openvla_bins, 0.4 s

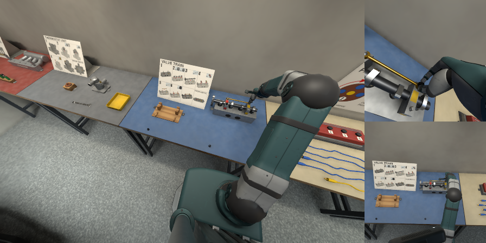R 477 -144 848, 0 55 84, 46 -75 49, 1, tips 14 34 124, 17 57 125, 6 44 71. Base. Camera 780, 0 -54 -84

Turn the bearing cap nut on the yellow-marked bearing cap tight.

128 128 128 128 128 128 22 122 115 131 129 141 131 128 128 128 128 128 128
